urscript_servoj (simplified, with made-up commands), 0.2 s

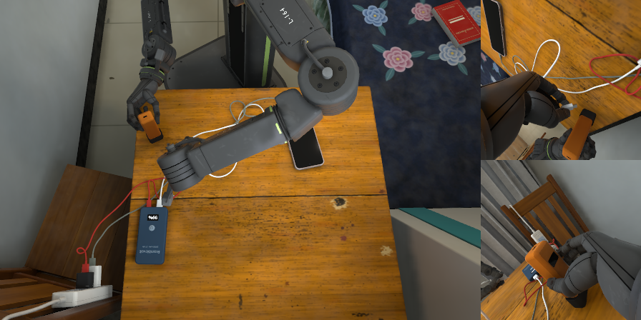R joints 8 -2 -67 91 -52 -26 141, 356 260 730, 12 97 -20, 99 -12 3, 27, tips 13 20 104, 21 60 105, 5 60 105, -8 34 53, -18 33 48. L joints 101 94 -121 107 -64 77 -34, 341 377 768, 33 -74 -58, 75 -16 64, 0, tips 13 -36 103, 19 -48 105, 3 -44 103, -8 -36 47, -18 -35 43. Torso joints 595. Base. Camera 364 714 1551, -17 -29 -94, -85 53 0
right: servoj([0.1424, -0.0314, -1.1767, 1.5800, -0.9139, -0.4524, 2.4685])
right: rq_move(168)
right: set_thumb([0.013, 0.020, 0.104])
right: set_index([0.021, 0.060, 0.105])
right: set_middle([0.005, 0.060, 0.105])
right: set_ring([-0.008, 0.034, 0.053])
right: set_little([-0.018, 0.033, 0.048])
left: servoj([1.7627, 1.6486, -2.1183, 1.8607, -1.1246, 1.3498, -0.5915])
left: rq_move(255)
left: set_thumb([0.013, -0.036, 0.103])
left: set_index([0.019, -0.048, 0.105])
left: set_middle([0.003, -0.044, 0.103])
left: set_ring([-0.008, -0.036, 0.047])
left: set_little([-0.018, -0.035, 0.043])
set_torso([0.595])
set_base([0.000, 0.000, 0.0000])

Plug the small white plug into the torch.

right: rq_move(215)
right: set_thumb([0.016, 0.052, 0.091])
right: set_index([0.018, 0.042, 0.100])
right: set_middle([0.004, 0.042, 0.099])
right: set_ring([-0.008, 0.034, 0.051])
right: set_little([-0.017, 0.034, 0.046])
left: servoj([1.7382, 1.6118, -2.1276, 1.8300, -0.9383, 1.3291, -0.4056])
left: set_thumb([0.017, -0.063, 0.088])
left: set_index([0.017, -0.031, 0.098])
left: set_middle([0.004, -0.033, 0.097])
left: set_ring([-0.008, -0.036, 0.046])
set_base([0.000, 0.000, 0.0002])
